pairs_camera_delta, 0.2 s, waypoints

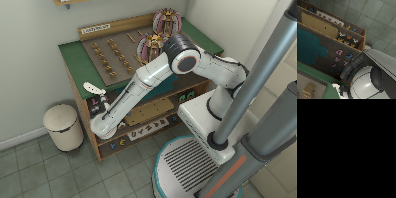R -241 2 1085, -27 -74 61, -10 65 75, 18, tips 22 47 177, 34 86 178, 9 86 178, -14 57 94, -30 55 85. Base. Camera 1699, 7 -65 -75

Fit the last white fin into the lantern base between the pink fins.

position x=-7 y=-18 z=+16 rotation rx=-0.5 ry=+0.0 rz=-0.1 thumb thumb_x=+0 thumb_y=+0 thumb_z=+0 ring ring_x=+0 ring_y=+0 ring_z=+0 little little_x=+1 little_y=+0 little_z=-1 | base forward=+0 left=+0 turn_left=+0.0
